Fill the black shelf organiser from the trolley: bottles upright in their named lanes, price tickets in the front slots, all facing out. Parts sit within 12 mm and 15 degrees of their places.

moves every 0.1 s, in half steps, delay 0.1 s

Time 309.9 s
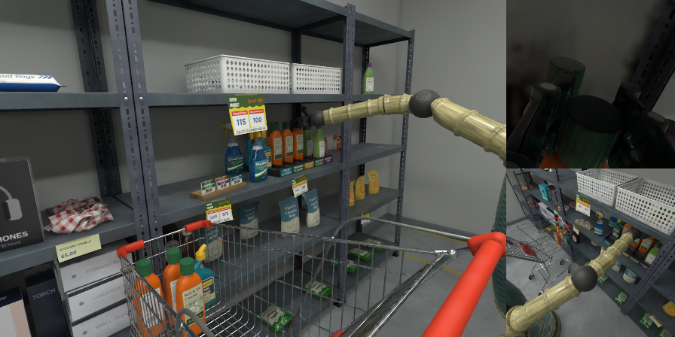C511 R564521681461514591592500540040e679499553

R500500500
R503500494
R510500477502500500500
R522498454
R539498426502500500500
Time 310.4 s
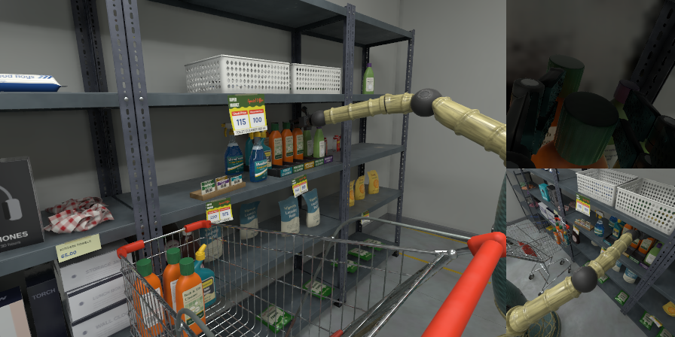C511 R565521679461513591592500540058e682497553

R560498412502500500500
R578498408
R586498411
R588500411
R588500411
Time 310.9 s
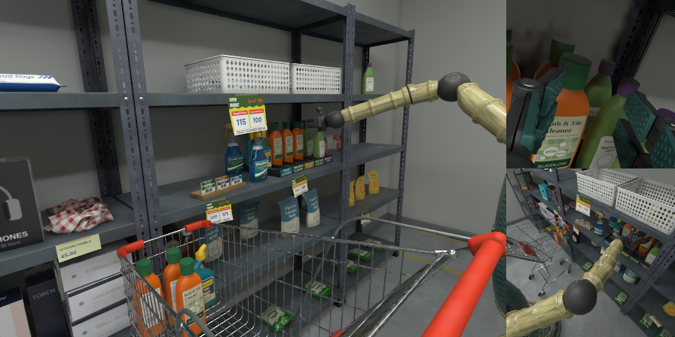C511 R580521659461512591592500540058e709482551

R588500411
R590496411498506498500
R590490411494520499500
R590484411490532497500
R588482411485540495500
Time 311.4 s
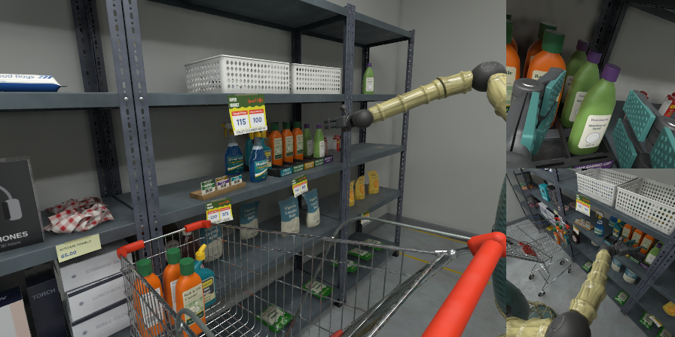C511 R608520632466513593594500534058e736474545

R590482409486540497500e521452452
R590488409490534497500e534464459
R586494411494524499500e545474462
R582496412496518498500e551478463
R569496423496514498500e545484470
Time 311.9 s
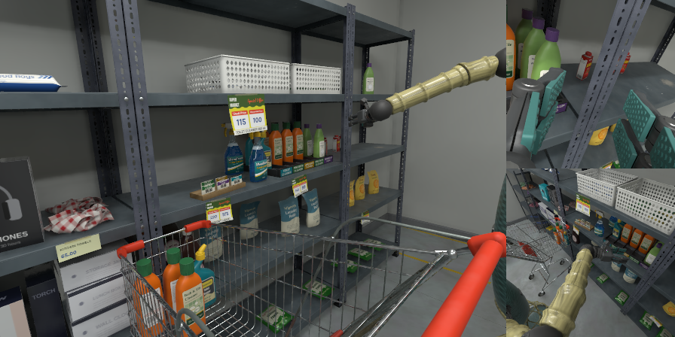C511 R632516607494522597600500506058e747463533

R547498447e532490479
R525500471498506498500e515494489
Re502496496
R500500498500502500500
hold
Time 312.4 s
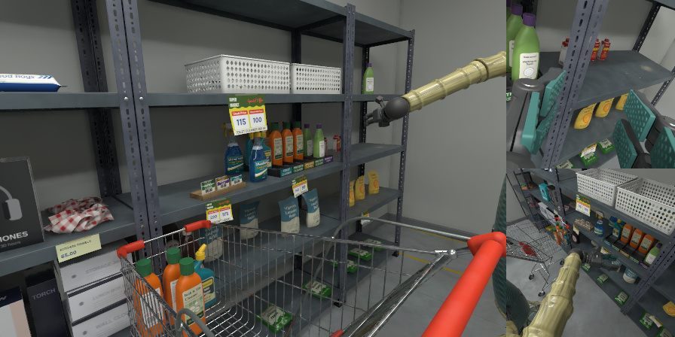C511 R644516594501524597600500499058e755461528

hold
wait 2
R498500498
hold
R498500500
hold
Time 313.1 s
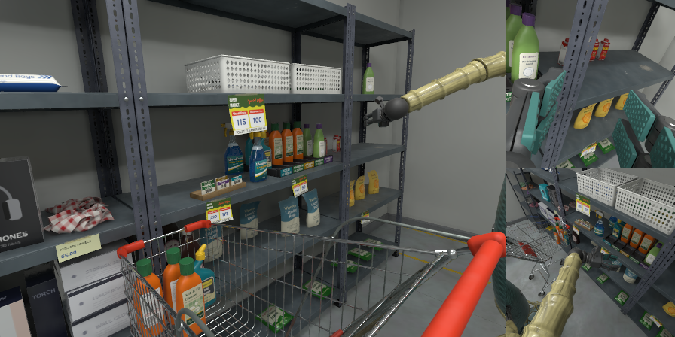C511 R643516594502524597600500498058e755460528

hold
hold
B500500505
B500500516
B500500528
R494500499 B500500538
